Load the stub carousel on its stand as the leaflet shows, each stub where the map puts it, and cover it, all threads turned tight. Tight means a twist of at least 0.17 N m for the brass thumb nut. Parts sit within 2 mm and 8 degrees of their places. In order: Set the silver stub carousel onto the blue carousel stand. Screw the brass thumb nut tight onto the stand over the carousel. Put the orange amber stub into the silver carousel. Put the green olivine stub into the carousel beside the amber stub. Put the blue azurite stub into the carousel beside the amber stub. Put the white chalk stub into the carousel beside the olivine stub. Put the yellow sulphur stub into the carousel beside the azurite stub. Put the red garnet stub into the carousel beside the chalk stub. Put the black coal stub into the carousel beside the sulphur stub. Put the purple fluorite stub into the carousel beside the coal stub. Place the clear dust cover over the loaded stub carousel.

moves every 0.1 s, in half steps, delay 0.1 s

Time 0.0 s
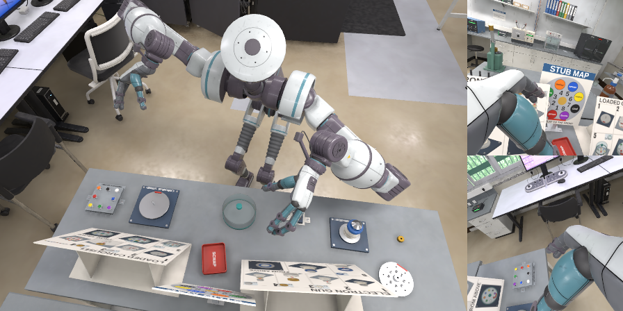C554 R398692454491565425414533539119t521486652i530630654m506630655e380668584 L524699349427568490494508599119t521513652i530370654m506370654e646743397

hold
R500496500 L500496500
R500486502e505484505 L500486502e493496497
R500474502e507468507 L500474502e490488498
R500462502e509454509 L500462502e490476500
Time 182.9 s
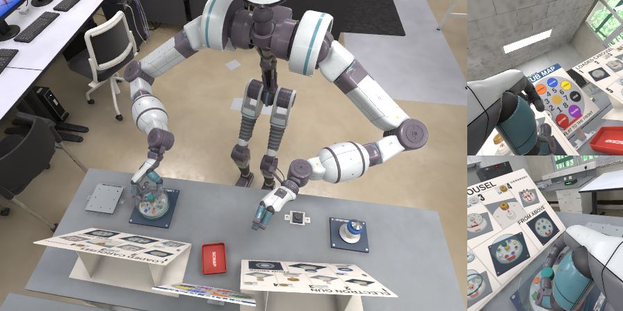C554 R412758386530566431407504463007t525537633i528574635m508556578e378726541 L516736346457565437537576553015t524466633i526417636m509446593e659714430

R500500500
hold
Rt502507498i500494497
Rt499500500i500499500
Rt500499500i500501500
hold
Rt500499499i500500499
Rt500499500i500501500
Rt501495500i500505500m500500501
Rt500493501i498510500m500499506
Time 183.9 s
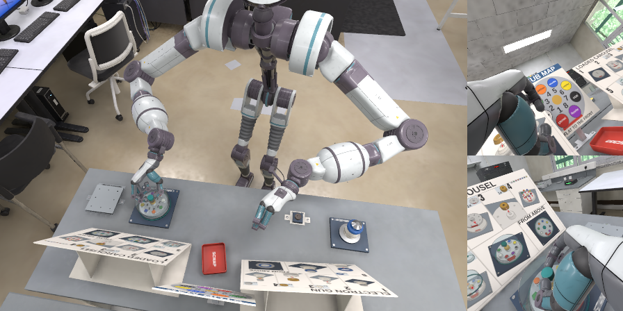C554 R412758386530566431407504463011t524535633i528577635m508556578e378726541 L516735346457565437537576553015t524466633i526417636m509446593e659714430

Rt500495500i498508500m500500507
Rt499500500i498504500m500500507
R498494502t500499500i499502500m500500507
R499482504t500496500i499505500m500499506
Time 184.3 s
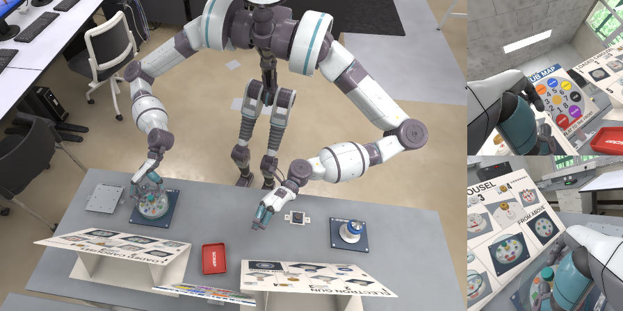C554 R412758386530566431407504463020t524530633i526585635m508556586e378726541 L516735346456565437537576553015t524466633i526417636m509446593e659714430

R496462511t500496500m500499505
R491442520
R485430531e473454524
R482424541e471442535
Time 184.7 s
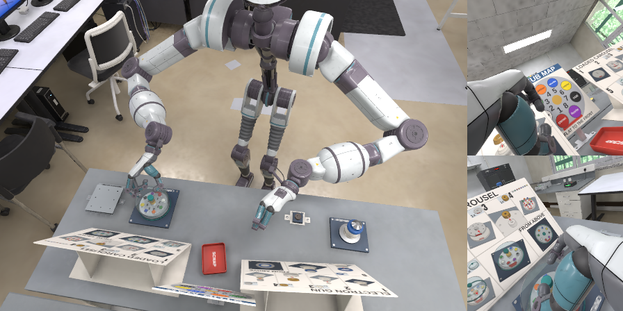C554 R411749389530566431407504464026t524526633i525590635m508554592e376722543 L516735346456565437537576553015t524466633i526417636m509446593e659714430

R481424546e472440541
R480426544e474440540
R483440537e479448534
R488452526
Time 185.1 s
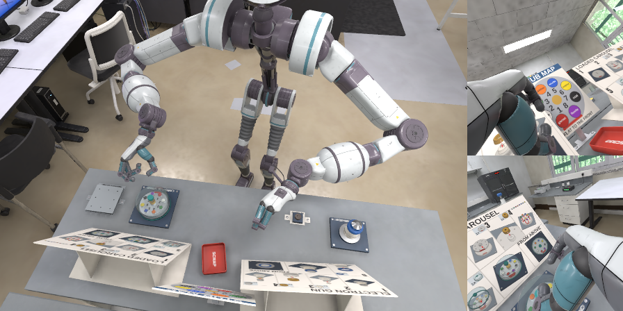C554 R407734399530566431407504464026t524526633i525590635m508554592e370710550 L516736347456565437537576553015t524466633i526417636m509446593e659714430

R492470515
hold
R500498502
hold
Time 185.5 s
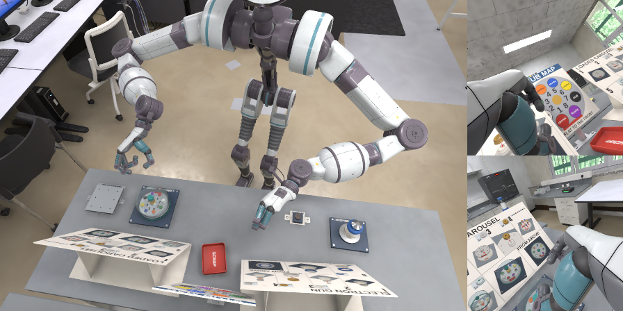C554 R405728402530566431407504463026t524526633i525590635m508554592e368704554 L516735346456565437537576553015t524466633i526417636m509446593e659714430

R500500500
hold
hold
hold
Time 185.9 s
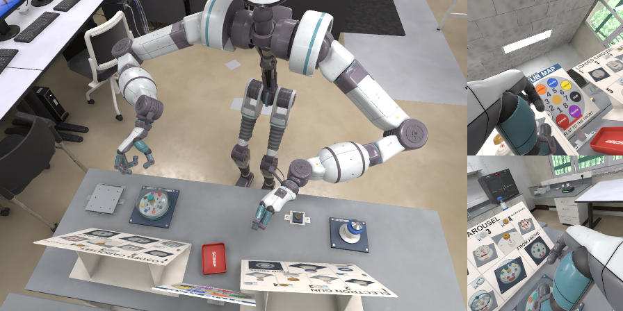C554 R405728402530566431407504463026t524526633i525590635m508554592e368704554 L516735346456565437537576553015t524466633i526417636m509446593e659714430

hold
hold
hold
hold
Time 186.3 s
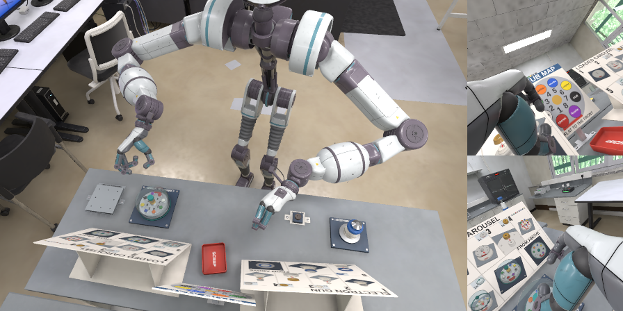C554 R405728402530566431407504463026t524526633i525590635m508554592e368704554 L516735346456565437537576553015t524466633i526417636m509446593e659714430

done
